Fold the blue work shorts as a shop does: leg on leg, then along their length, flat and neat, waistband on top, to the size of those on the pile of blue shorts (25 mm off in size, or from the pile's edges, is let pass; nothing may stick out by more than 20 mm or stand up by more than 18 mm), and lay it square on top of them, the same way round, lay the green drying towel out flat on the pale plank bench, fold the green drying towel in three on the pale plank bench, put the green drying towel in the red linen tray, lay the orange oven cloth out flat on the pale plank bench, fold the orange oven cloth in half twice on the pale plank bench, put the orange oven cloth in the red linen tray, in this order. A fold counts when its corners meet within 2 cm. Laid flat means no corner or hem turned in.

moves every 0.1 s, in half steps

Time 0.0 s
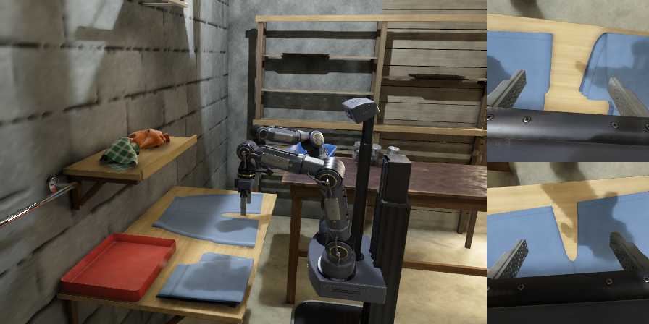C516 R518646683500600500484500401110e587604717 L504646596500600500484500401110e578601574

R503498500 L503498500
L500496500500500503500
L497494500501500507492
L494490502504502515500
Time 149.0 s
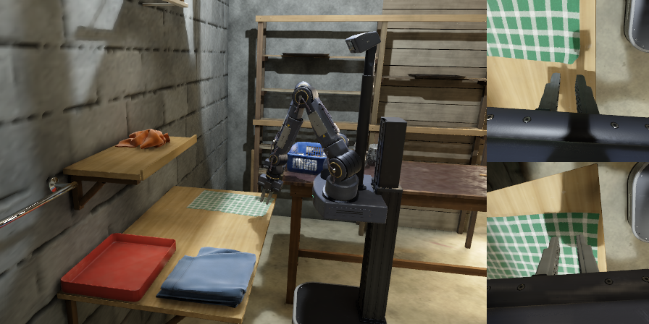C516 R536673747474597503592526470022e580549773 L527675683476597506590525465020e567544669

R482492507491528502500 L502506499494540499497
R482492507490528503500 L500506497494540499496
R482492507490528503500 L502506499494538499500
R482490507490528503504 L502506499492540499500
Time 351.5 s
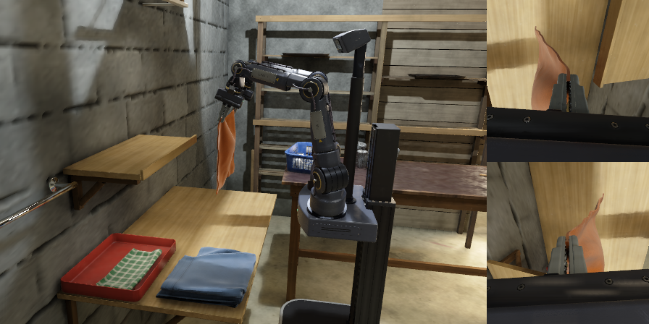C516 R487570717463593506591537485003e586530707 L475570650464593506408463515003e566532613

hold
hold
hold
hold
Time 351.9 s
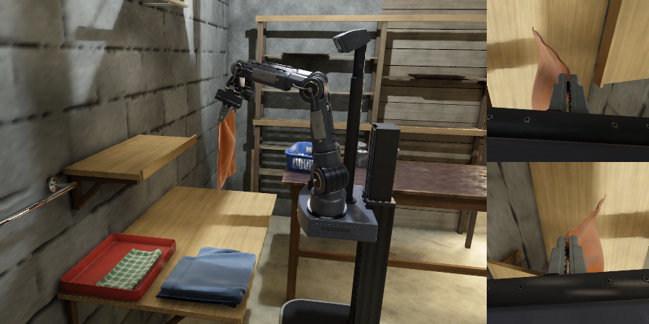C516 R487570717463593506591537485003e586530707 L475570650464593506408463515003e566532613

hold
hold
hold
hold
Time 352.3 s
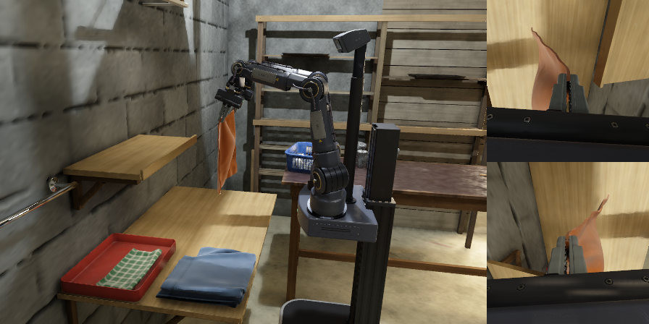C516 R487570717463593506591537485003e586530707 L475570650464593506408463515003e566532613

hold
hold
hold
hold
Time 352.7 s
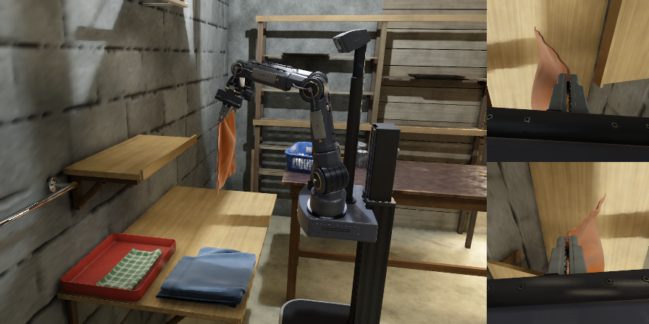C516 R487570717463593506591537485003e586530707 L475570650464593506408463515003e566532613

B500498500
B500490500
B499475500
B499460500
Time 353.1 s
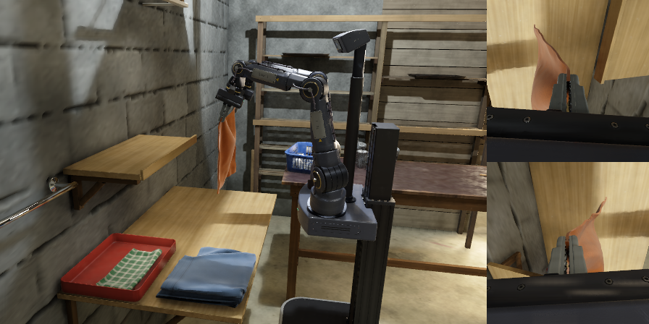C516 R487570720463593507592537485003e586530711 L476570653464593507408463515003e567532617

L505498509498500501500 B499447501
B499441501
B498438500
B498440500
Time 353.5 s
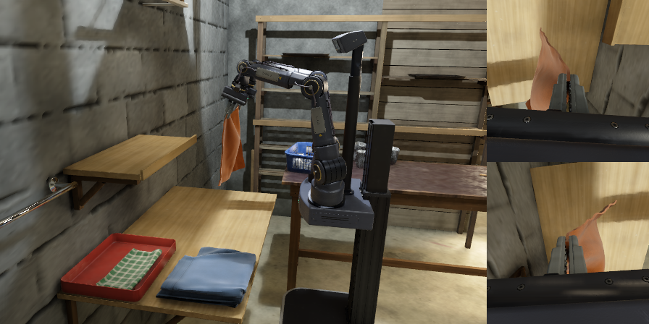C516 R492570744463593506592537485003e591530734 L480570677463593506408463515003e571532639

B498449500
B499460501
B499475500
hold
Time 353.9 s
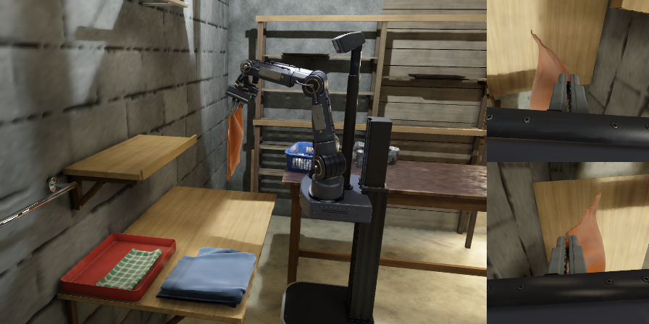C516 R496570762463593506591537485003e594530751 L484570694463593506408463515003e575532656

hold
hold
hold
hold
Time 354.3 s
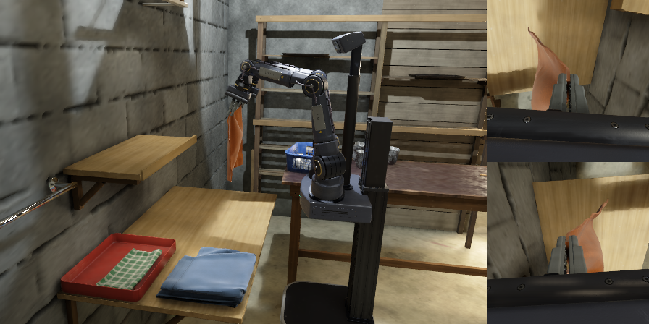C516 R495570761463593506592537485003e594530751 L484570693463593506408463515003e575532656

R504498502
hold
hold
hold
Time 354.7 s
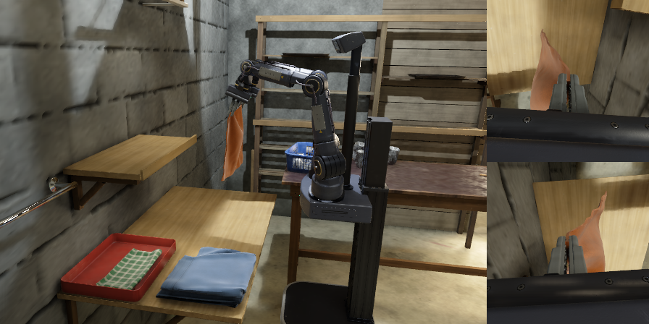C516 R496570761463593506591537485003e594530751 L484570694463593506408463515003e575532656

hold
hold
R502506499e499508498 L502506499e498508501
R502518499e499520498 L502518499e498520501
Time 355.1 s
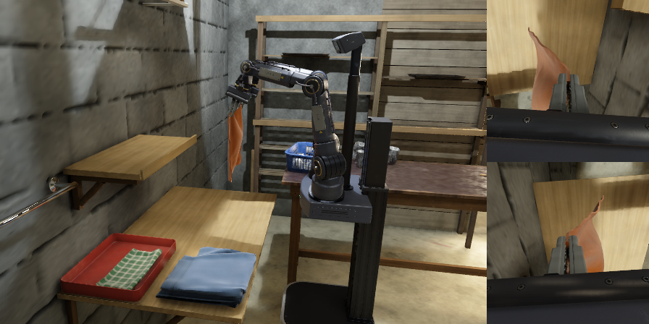C516 R496571761463593506591538485003e594531751 L484571694463593506408463515003e575532656

R503532498e499534498 L502534499e498536501
R504544499e500542500 L504544499e500542500
R503554500e501544502 L504554499e502544499
R503552500e500544503 L503550498e500544500
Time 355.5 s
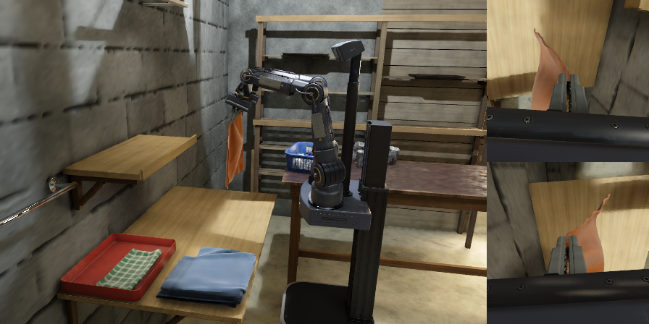C516 R496581761463593506592537485003e595538751 L484581694463593506408463515003e575540656

R502544499e498544501 L502544499e498544501
R502538499e499544498 L502540499e498544501
R503540498e499544498 L502542499e498546501
R503544498e499544498 L502544499e498544501
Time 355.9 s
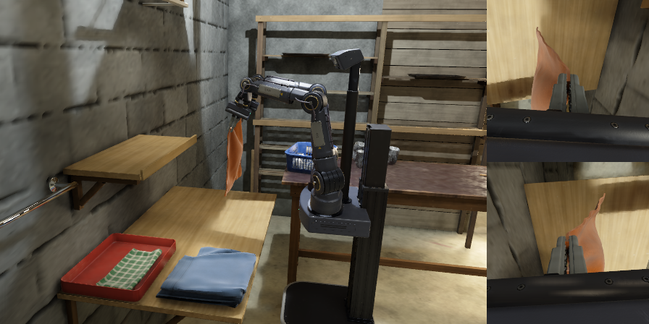C516 R496590761463593506591537485003e595547752 L484590694463593506408463515003e575549656

R502542499e499544498 L502542499e498544501
R502540499e497544500 L504540499e498544501
R502540499e497544500 L503540498e498544501
R504542499e499544498 L502540499e498544501
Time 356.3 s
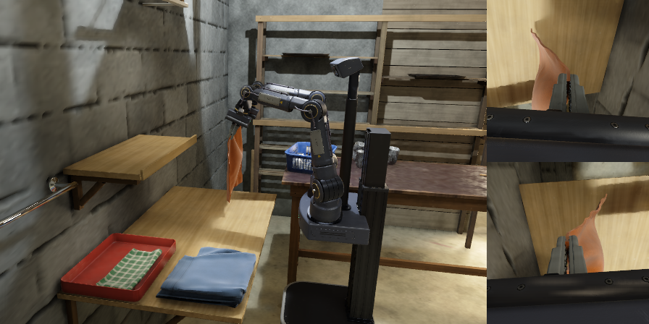C516 R496599761463593506591537485003e595556752 L484599693463593506408463515003e575558656

R503538500e499544498 L502538499e497544502
R502526499e496542498 L503528500e497544502
R502512499e496526498 Le497526502
hold
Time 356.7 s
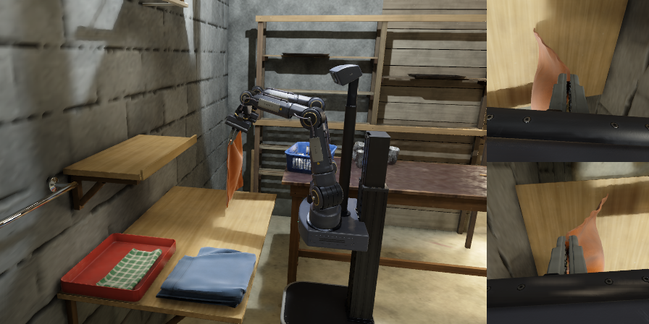C516 R496604761463593506591537485003e594564751 L484604694463593506408463515003e575566656

hold
hold
hold
L502500499
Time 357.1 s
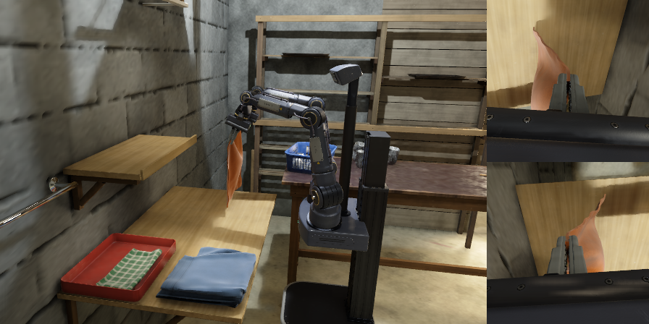C516 R496604761463593506591537485003e594564751 L484604694463593506408463515003e575565656

hold
hold
hold
hold
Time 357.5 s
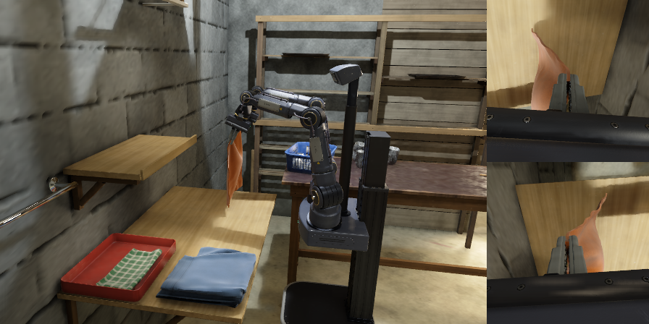C516 R496604761463593506591537485003e594564751 L484604694463593506408463515003e575565656

hold
hold
hold
hold
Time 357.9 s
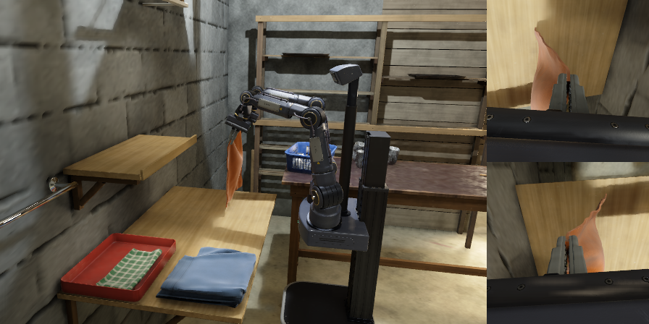C516 R496604761463593506591537485003e594564751 L484604694463593506408463515003e575565656

hold
hold
hold
hold
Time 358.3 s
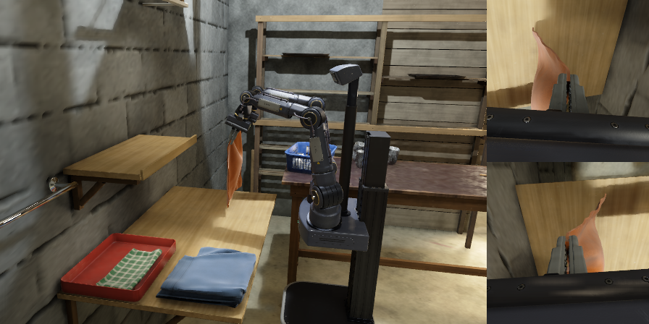C516 R496604761463593506591537485003e594564751 L484604694463593506408463515003e575565656

hold
hold
hold
hold
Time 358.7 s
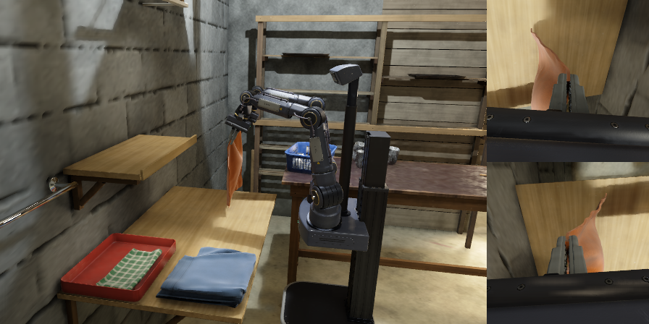C516 R496604761463593506591537485003e594564751 L484604694463593506408463515003e575565656

hold
hold
hold
hold
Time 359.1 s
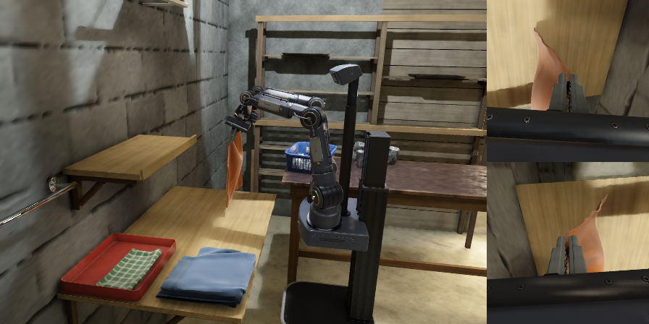C516 R496604761463593506591537485003e594564751 L484604694463593506408463515003e575565656

hold
hold
R497498500 L497500500
R491500502500502503500 L493500501500500503500
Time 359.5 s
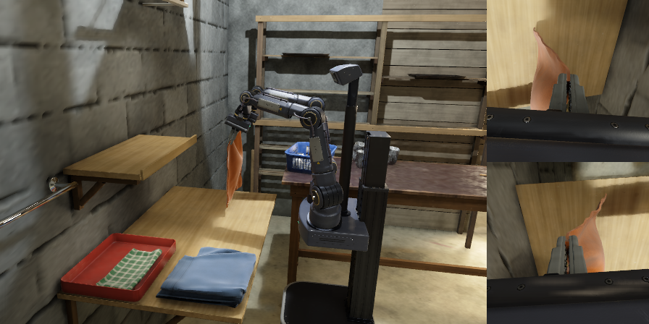C516 R495604761463593506591538485003e594564751 L483604694463593506408463515003e574565657

R485500504501502504500 L484500502501498504500
R481500505501502504500 L480500503501498504500
R472500507502502506500 L473502504501498507500
R468502508502504506500 L468502505501496507500
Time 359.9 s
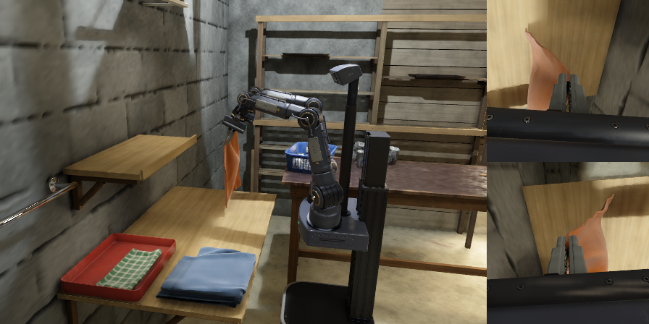C516 R490604763460591508590541484003e591565750 L478605695460591506410459514003e572566659

R468502508502504509500 L468500505501496507500
R468502508502504509500 L468500505501498507500
R469502506501502507500 L468502505502498509500
R468500508502502506500 L467502503502496509500
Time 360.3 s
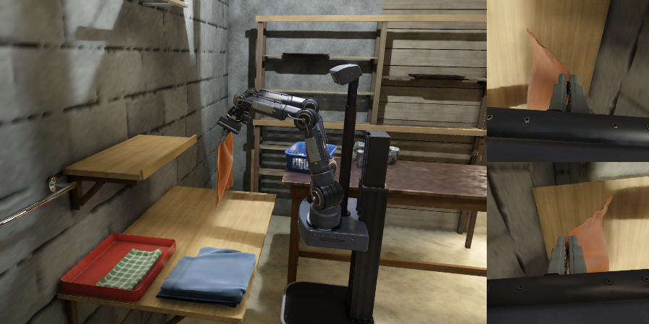C516 R483605764456589509587545482003e586566748 L471605696455589506412455512003e569568661

R468502508502504506500 L468502505502496509500
R468500508502504509500 L468502505501498507500
R468500508502504509500 L468502505501498507500
R469500509502504509500 L468500505501496507500
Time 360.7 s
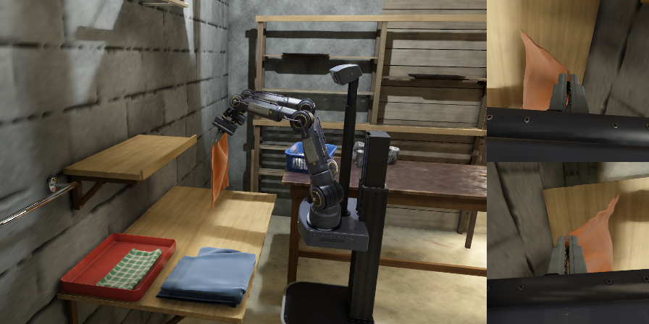C516 R476606766452587512584550480003e582567747 L464606697451587505414451510003e565570664

R468502508502502506500 L468500505501496507500
R468502508502502506500 L467502506502498509500
R468500508502504509500 L467502506502498509500
R469500506502504509500 L468502505501496507500
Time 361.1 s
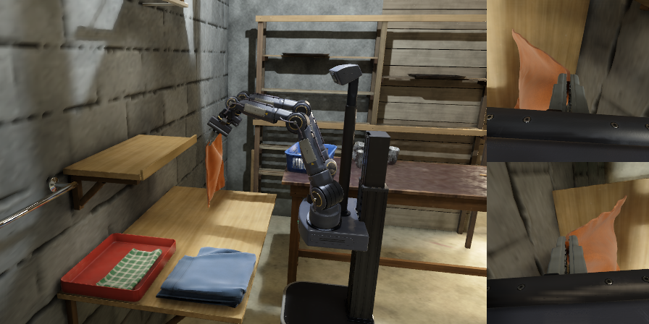C516 R470606768449585514582553479003e576569746 L458607698447585504416447508003e561573667

R469500506502504509500 L468500505501496507500
R468502508 L468500505501498507500
R466502509501504507500 L467500503502498509500
R468502508502504509500 L468502505502496509500
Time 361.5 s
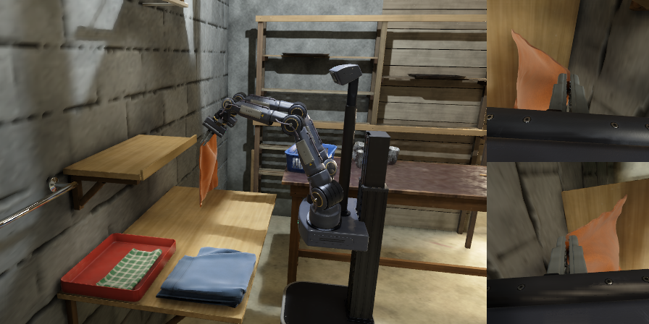C516 R463607770445582516579557478003e571572746 L451607699443582504418443506003e556576669

R468500508502504509500e473514488 L468502505502496509500
R469500506503502508500 L468500505499498508500
R468500508503502508500 L467500503501498507500
R468502508502504509500 L467500506501496507500
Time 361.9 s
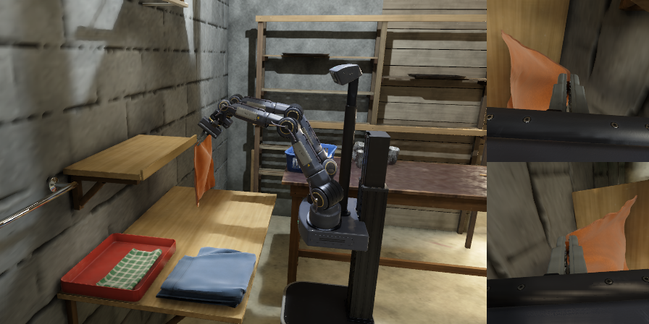C516 R456607771441579518576561478003e566574744 L444608701439579503421439504003e551579672

R469500509501504507500 L468502505501496507500
R469500506502502506500 L469502506501498507500
R471500508502502506500 L471500502502498509500
R475500504502502506500 L475500504501498507500
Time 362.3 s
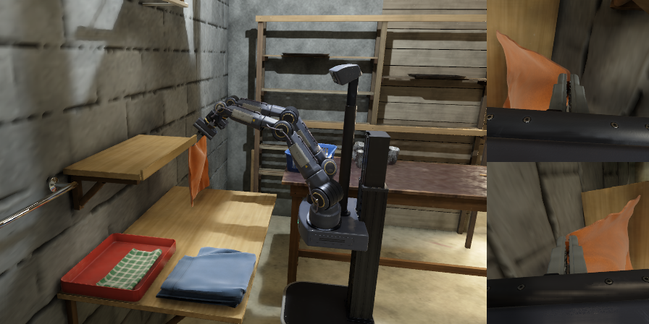C516 R449608773438576520572565477003e561578744 L437608702435576502424435502003e546584674

R484498505502502506500 L483498501499498506500
R488498502501502504500 L488500502
R494498502
L500498500501500502500
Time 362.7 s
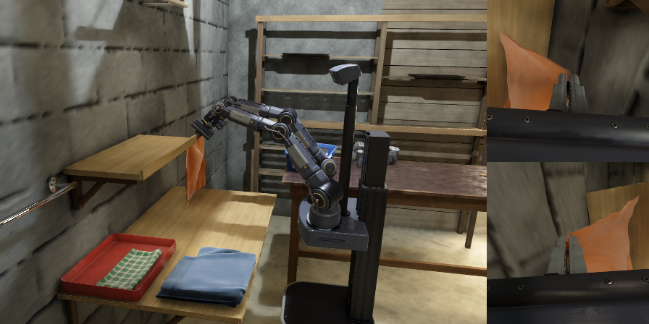C516 R446608774437574522570567476003e558580745 L434608702433574501426433502003e544586675

L502498499
hold
hold
hold
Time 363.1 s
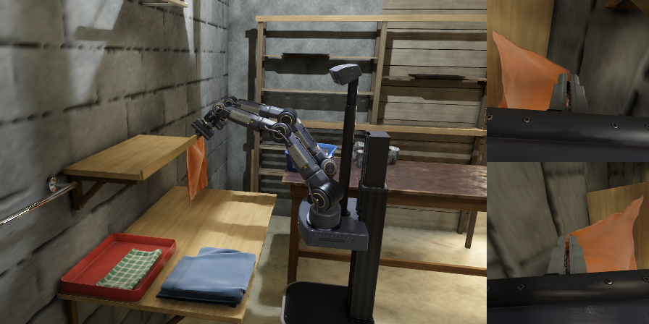C516 R446608774437574522570567476003e558580745 L434608702433574501426433501003e544586675

hold
R503498498
hold
hold
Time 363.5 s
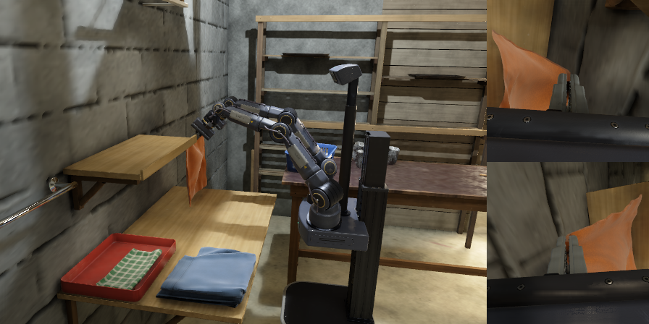C516 R446608774437574522570567476003e558580744 L434608702433574501426433501003e544586675

R502498499
hold
hold
hold
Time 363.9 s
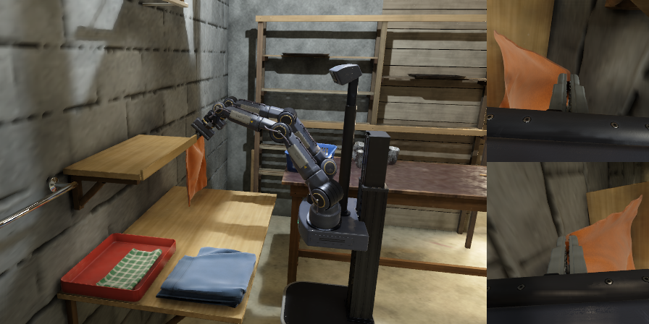C516 R446608774437574522570567476003e558580744 L434608702433574501426433501003e544586675

hold
hold
hold
hold
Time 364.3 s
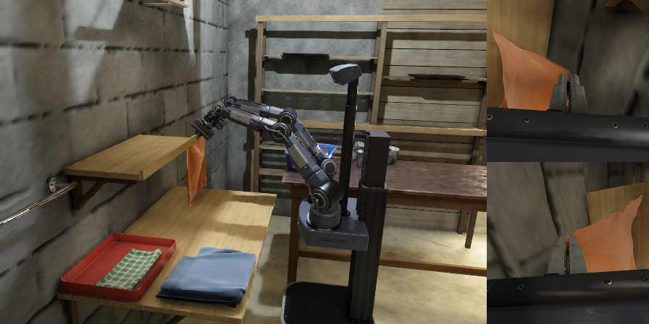C516 R446608774437574522570567476003e558580744 L434608702433574501426433501003e544586675

hold
hold
hold
hold
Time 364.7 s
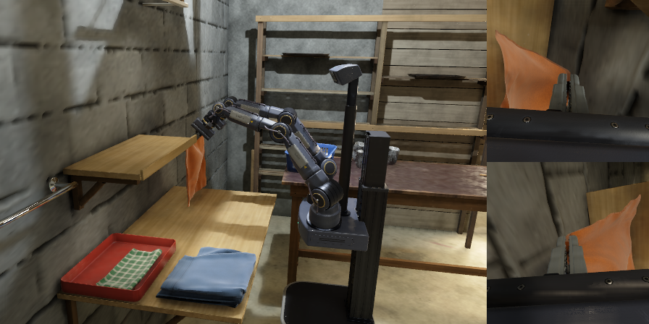C516 R446608774437574522570567476003e558580744 L434608702433574501426433501003e544586675

hold
hold
hold
hold
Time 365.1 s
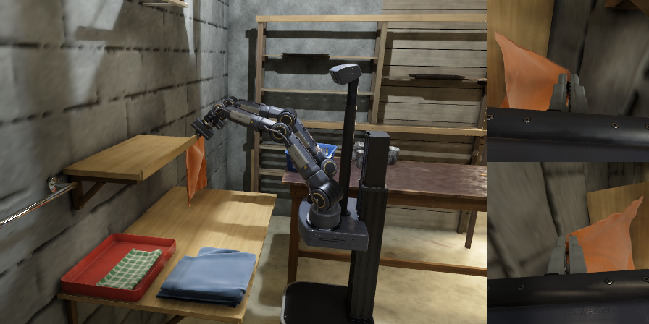C516 R446608774437574522570567476003e558580744 L434608702433574501426433501003e544586675

hold
hold
hold
hold
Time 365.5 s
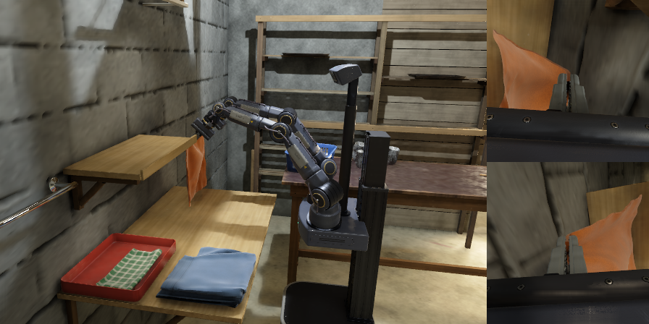C516 R446608774437574522570567476003e558580744 L434608702433574501426433501003e544586675

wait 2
R503506498 L504506499
R504514499 L504516499
R504524499 L504524499e509500511
R507532499 L506532498e512498511
